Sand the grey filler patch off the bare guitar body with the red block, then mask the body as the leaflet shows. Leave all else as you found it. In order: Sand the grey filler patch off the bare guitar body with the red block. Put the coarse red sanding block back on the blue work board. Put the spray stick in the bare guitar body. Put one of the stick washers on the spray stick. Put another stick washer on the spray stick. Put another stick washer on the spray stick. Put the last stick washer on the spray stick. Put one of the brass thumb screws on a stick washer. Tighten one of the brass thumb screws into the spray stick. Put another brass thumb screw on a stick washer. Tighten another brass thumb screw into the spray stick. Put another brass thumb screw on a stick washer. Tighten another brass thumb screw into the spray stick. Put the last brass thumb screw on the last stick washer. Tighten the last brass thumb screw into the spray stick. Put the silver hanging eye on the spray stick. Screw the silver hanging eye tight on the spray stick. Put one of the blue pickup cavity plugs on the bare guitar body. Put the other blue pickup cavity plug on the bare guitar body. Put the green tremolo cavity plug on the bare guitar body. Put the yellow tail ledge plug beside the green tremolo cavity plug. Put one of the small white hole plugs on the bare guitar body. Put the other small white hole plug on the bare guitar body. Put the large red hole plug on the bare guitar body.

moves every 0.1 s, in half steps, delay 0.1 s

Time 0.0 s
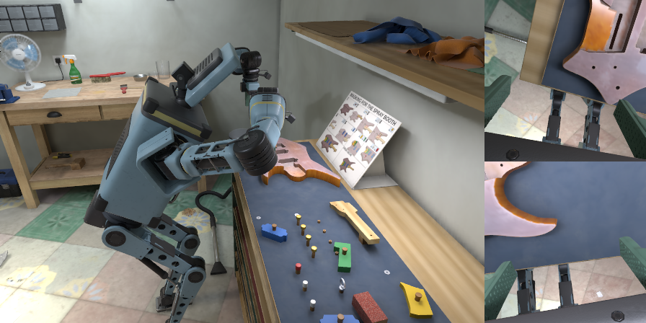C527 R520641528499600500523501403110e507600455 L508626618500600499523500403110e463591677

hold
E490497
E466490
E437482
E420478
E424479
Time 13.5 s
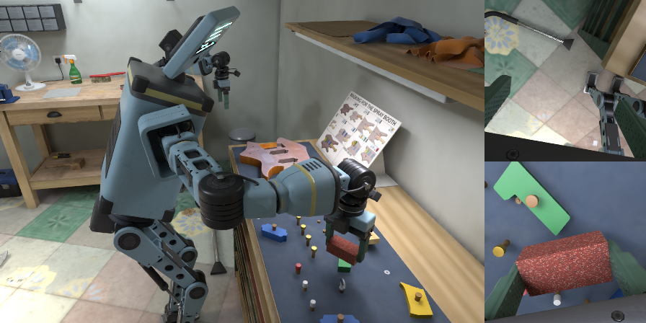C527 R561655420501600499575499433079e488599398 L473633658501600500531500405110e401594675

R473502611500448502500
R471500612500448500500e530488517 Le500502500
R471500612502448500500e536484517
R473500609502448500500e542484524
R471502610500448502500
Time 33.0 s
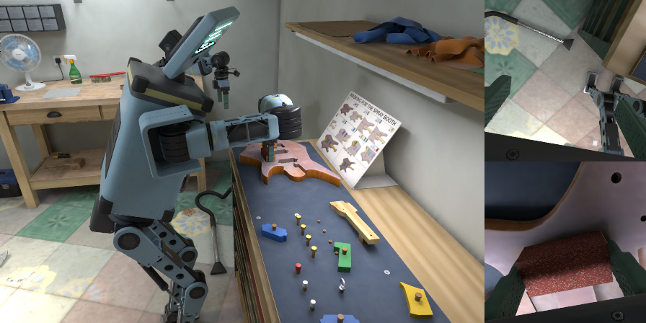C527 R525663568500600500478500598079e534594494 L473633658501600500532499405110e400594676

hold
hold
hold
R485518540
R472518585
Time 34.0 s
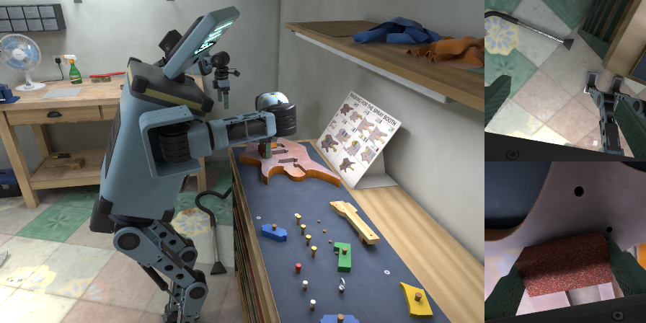C527 R522663579500600500477500597079e530595504 L473633658501600500532500405110e401594676

R524518393e524502402
R499518472e507508472
R479518557e488514555
R470518606e475516599
R475518603e470516594
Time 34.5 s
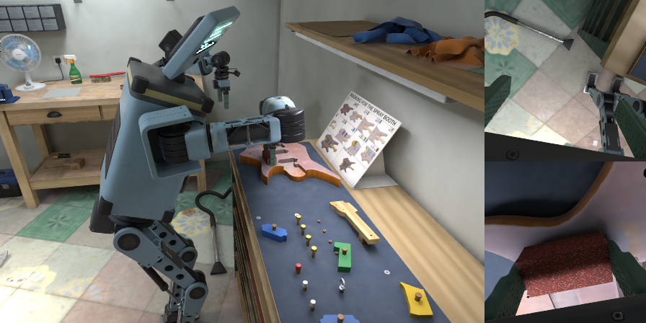C527 R525663567500600500478500598079e534595493 L473633657501600500531500405110e401594675

R497518525e492510524
R521518439e521506439
R531518390e531500396
R524518393e524500402
R499518472e506506476
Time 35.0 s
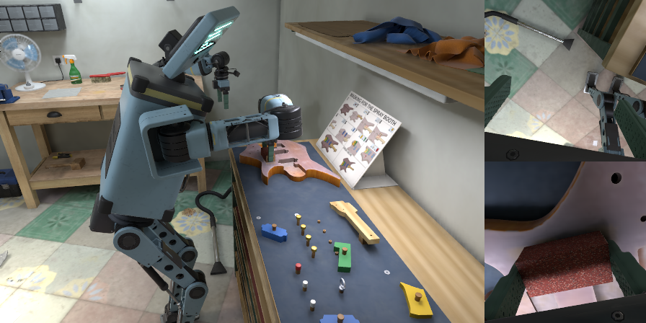C527 R525663568500600500478500598079e534595494 L473633658501600500532499405110e400594676

R479518557e488514555
R470518606e473516603
R475518601
R497518525
R521518439
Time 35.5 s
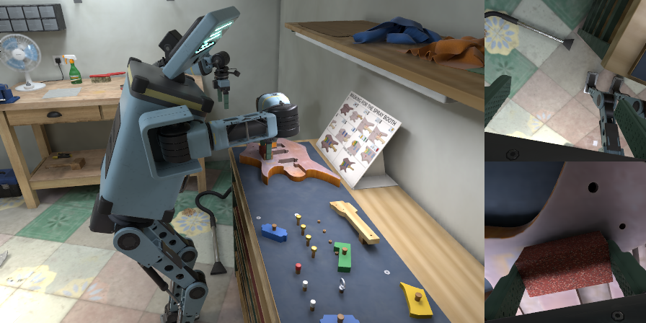C527 R522663579500600500478500598079e530595504 L473633658501600500531500405110e401594675

R531518390e531498396
R524518393e523496402
R500518471e506504476
R478518555e487512560
R470518606e473518603
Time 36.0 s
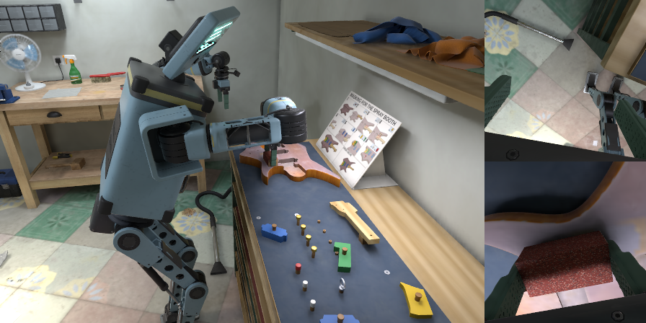C527 R526663563500600500478500598079e535594489 L473633657501600500531500405110e401594676

R475518601e470518596
R499518525e494512520
R521518441e519504443
R530518392e531500396
R524518393e523500402
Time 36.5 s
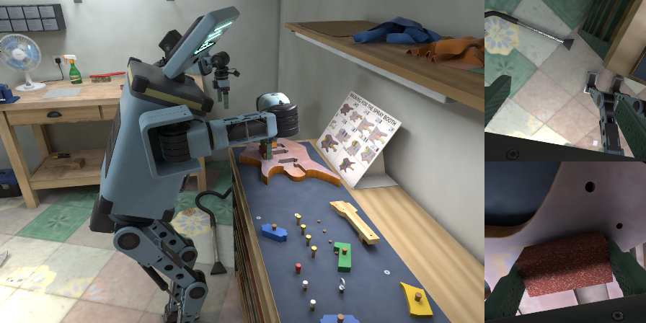C527 R524663574500600500478500597079e532595499 L473634658501600500532499405110e400594676

R500518469e506506476
R478518555e488512555
R470518606e475520599
R475518603e470518594
R499518525e492510522
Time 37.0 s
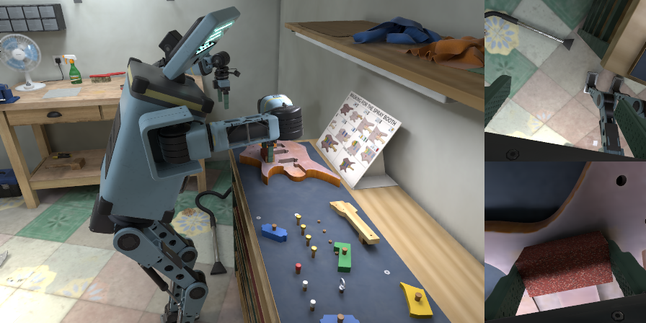C527 R524663570500600500478500598079e532595499 L473633657501600500531500405110e401594675

R521518439e521504439
R529518390e531500398
R522518394e523500402
R500518471e506506476
R478518555e488512555
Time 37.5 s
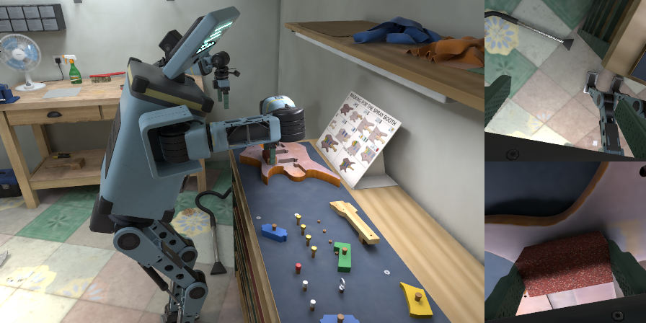C527 R526663563500600500478500598079e535594489 L473633658501600500531500405110e400594676

R470518606e475518599
R475518603e470518594
R499518525e492510524
R521518439e521506439
R531518390e531504398
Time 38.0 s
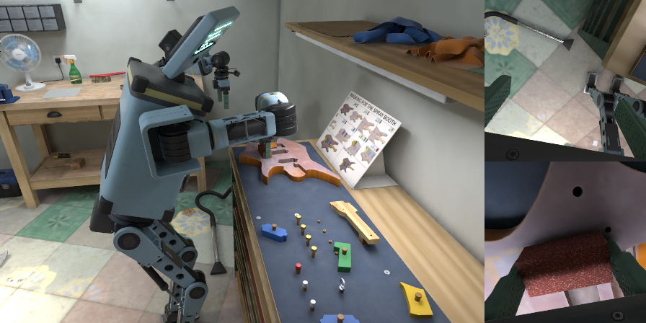C527 R522663579500600500478500597079e530595504 L473633658501600500532499405110e401594676

R524518393e524500402
R500518471e506504476
R479518557e488512553
R468518606e473516603
R475518601
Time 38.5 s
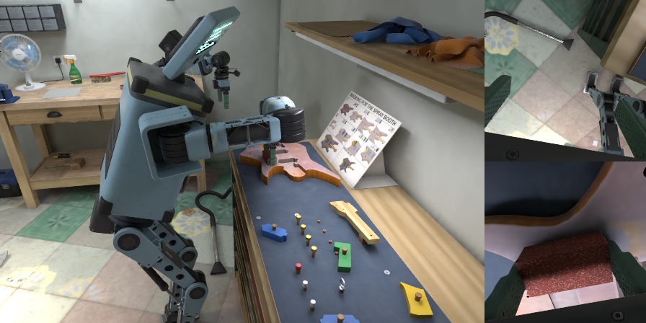C527 R526663565500600500478500598079e534595494 L473633657501600500531500405110e401594675

R499518525
R521518439
R529518390e531498396
R524518393e523496402
R500518471e505504475
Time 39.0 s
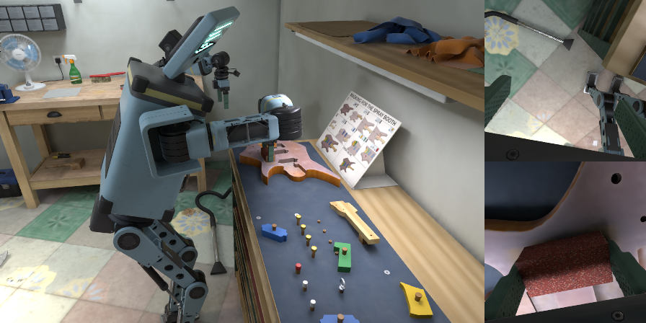C527 R525663568500600500478500598079e534595494 L473633658501600500532499405110e400594676

R479518557e487512558
R470518606e475518599
R475518601e471518591
R497518525e494512520
R521518441e519504441
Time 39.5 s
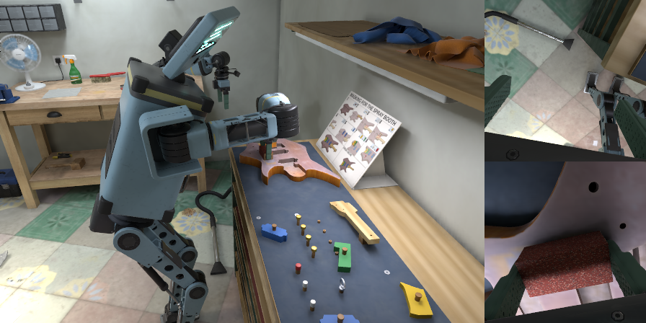C527 R522663578500600500478500598079e530595504 L473633658501600500531500405110e401594675

R531518390e531500396
R524518393e524500402
R499518472e507506472
R478518555e488512555
R470518606e473516603
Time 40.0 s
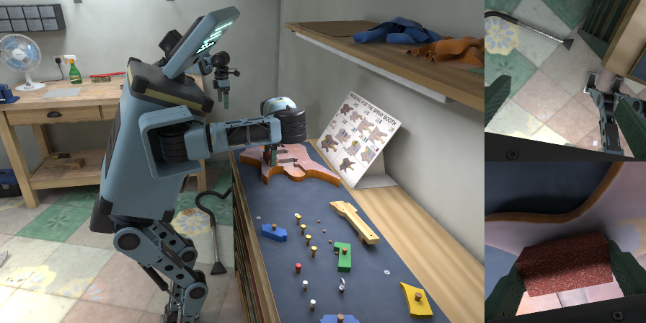C527 R526663563500600500478500598079e535594489 L473633657501600500531500405110e401594676

R475518603e470518594
R499518525e494514520
R521518439e521504439
R529518390e531498396
R524518393e524500402
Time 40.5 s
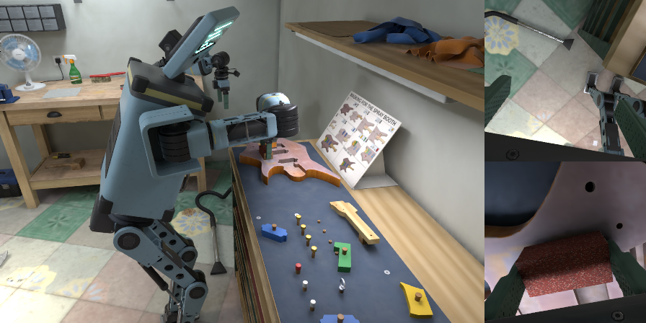C527 R524663574500600500478500597079e532595499 L473634658501600500532499405110e400594676

R500518471e506506476
R479518557e487512560
R470518606e473518603
R475518601e470518596
R498518523e494512520
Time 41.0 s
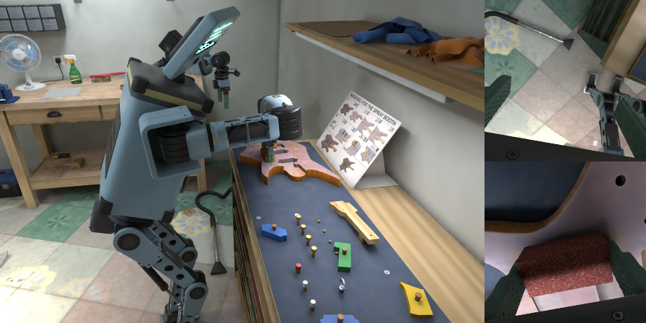C527 R523663573500600500478500598079e532595499 L473633658501600500531500405110e401594675

R521518439e521506439
R530518392e531500396
R525518387e524498393
R514518426
R506518468
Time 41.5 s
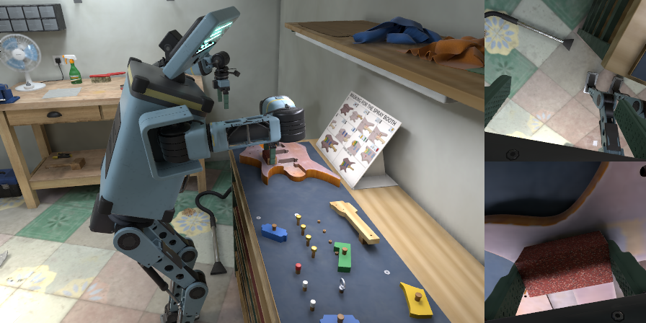C527 R526663565500600500478500598079e535594488 L473633658501600500531499405110e400594676

hold
hold
R487520539
R474520585
R469520612e473516609
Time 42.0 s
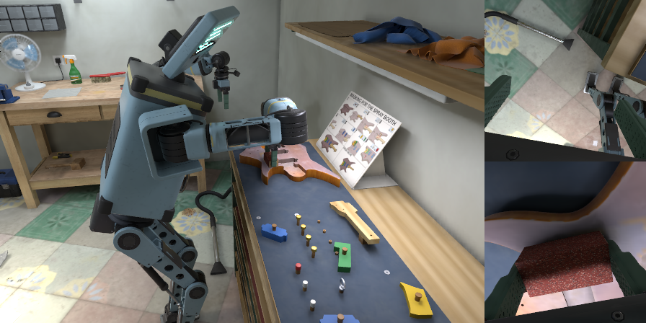C527 R526663562500600500478500598079e535594488 L473633658501600500531500405110e401594675

R475520603e470514594
R497520525e494510520
R521520439e521504439
R531520390e531502398
R524520393e524502402
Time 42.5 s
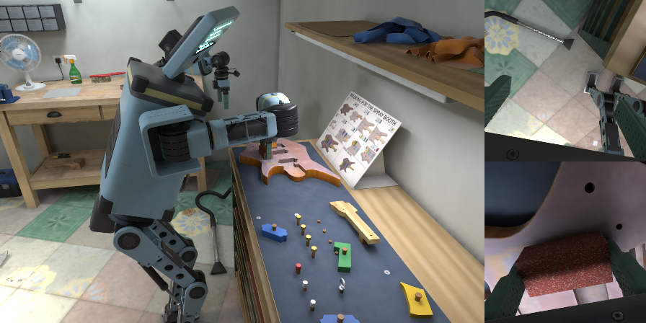C527 R523663577500600500478500597079e532595499 L473634658501600500532499405110e400594676

R500520471e506506476
R478520555e488514555
R470520606e475518599
R475520601e470518594
R499520525e492512524
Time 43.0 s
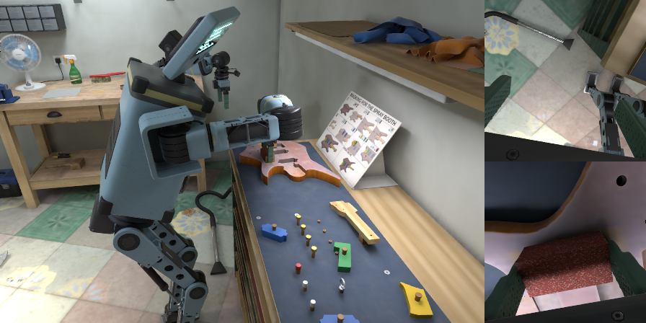C527 R523663573500600500478500598079e532595499 L473633657501600500531500405110e401594675

R521520441e519504443
R529520390e531502398
R524520391e525504397
R500520469e507510472
R480520555e488512555
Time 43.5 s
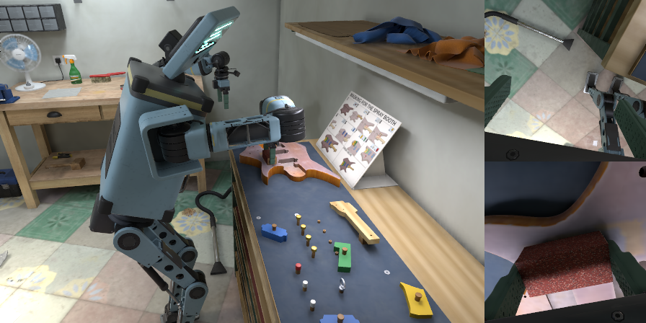C527 R526663563500600500478500598079e535594489 L473633658501600500531500405110e400594676

R470520608e473516601
R475520603e470518596
R497520525e492512524
R521520439e521506439
R529520390e531500396
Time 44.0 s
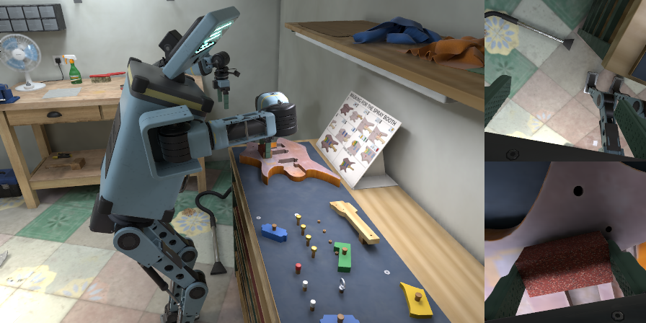C527 R522663579500600500478500597079e531595504 L473634658501600500532499405110e401594676

R524520393e524500402
R500520471
R478520555
R470520606
R475520603
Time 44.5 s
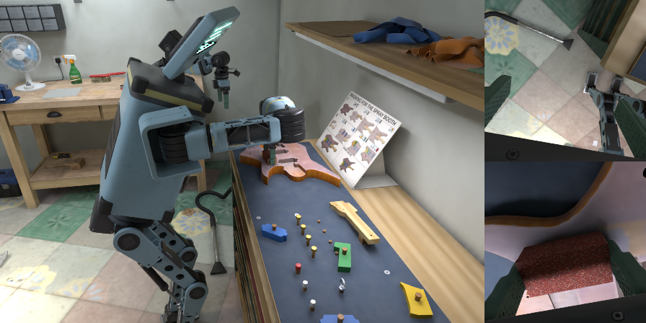C527 R525663567500600500478500598079e534595493 L473633657501600500531500405110e401594675

R499520525e492508524
R521520439e519498441
R529520390e531498396
R524520393e524498402
R500520471
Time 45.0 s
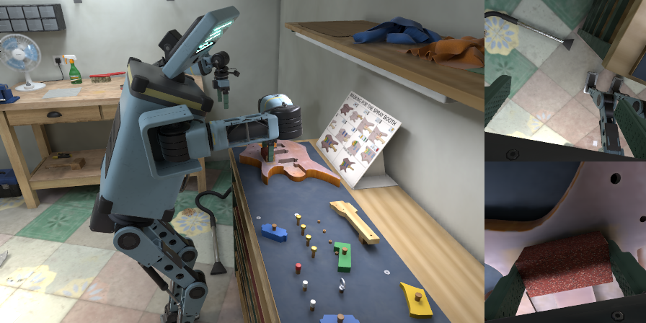C527 R525663571500600500478500598079e534595494 L473633658501600500532499405110e400594676

R478520555
R470520604
R475520601
R499520525
R521520441e519500443
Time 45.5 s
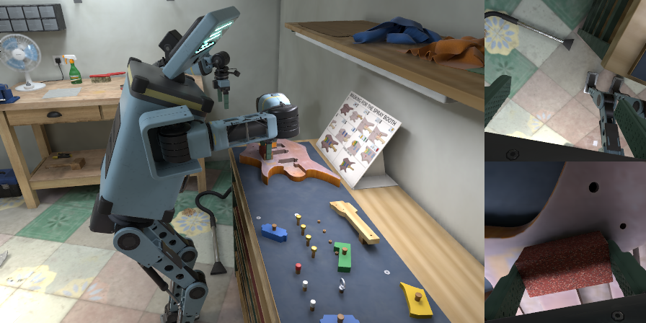C527 R523663576500600500478500598079e531596504 L473633658501600500531500405110e401594675

R530520392e529494398
R522520394e523498400
R500520469e507508472
R480520555e488514555
R470520606e475518599
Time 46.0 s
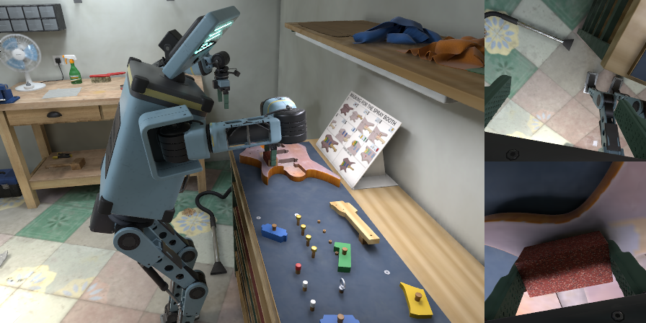C527 R526663563500600500478500598079e535594489 L473633657501600500531500405110e401594676

R475520603e470518596
R497520525e492512524
R521520439e519504441
R529520390e531500396
R524520393
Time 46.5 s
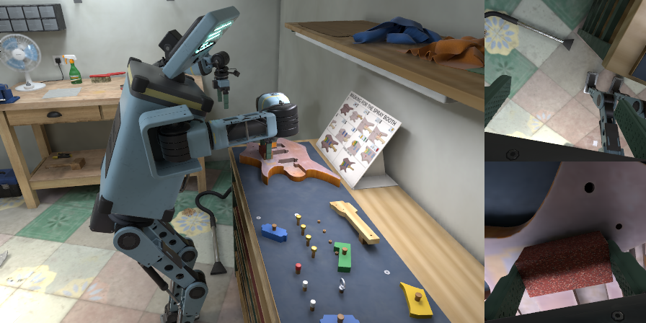C527 R523663577500600500478500597079e532595499 L473633658501600500532499405110e400594676

R500520471
R480520555
R470520604
R474520603e470514594
R497520525e492506522
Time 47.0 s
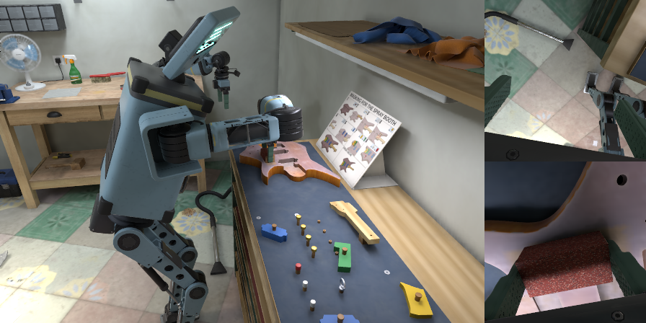C527 R524663573500600500478500598079e532596499 L473633657501600500531500405110e401594675

R521520441e519502441
R531520390e531500396
R524520393e525502397
R500520469e507508472
R478520555e488514555
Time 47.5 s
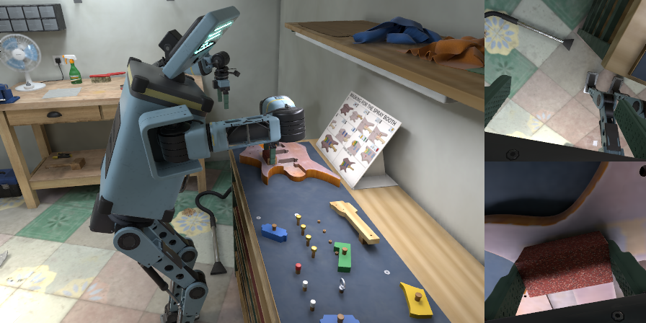C527 R526663565500600500478500598079e535594489 L473633658501600500532499405110e400594676

R470520604e473516603
R475520603
R499520525
R521520439
R531520390e531498396
